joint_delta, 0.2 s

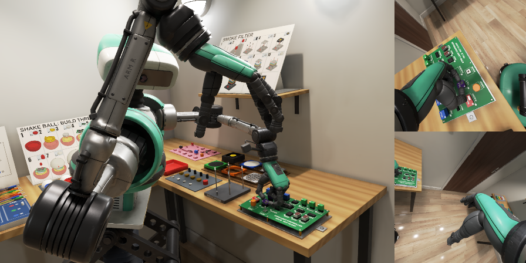R joints -23 80 97 117 99 -115 18, 299 -434 384, 0 -1 -100, 100 0 0, 96, tips 15 -12 123, 21 106 124, 4 106 125, -13 107 122, -28 104 102. L joints 94 28 -92 97 86 -67 18, 457 -18 31, -32 18 -93, -54 77 34, 7, tips 17 -30 107, 18 -62 108, 7 -43 66, -10 -41 59, -21 -40 53. Torso joints 195. Base. Camera 216 -901 486, 4 98 -21, 99 -6 -9

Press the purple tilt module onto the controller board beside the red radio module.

L500499501498501499500493t501497499i501504498m500499499r500500499l500500500 B500500500
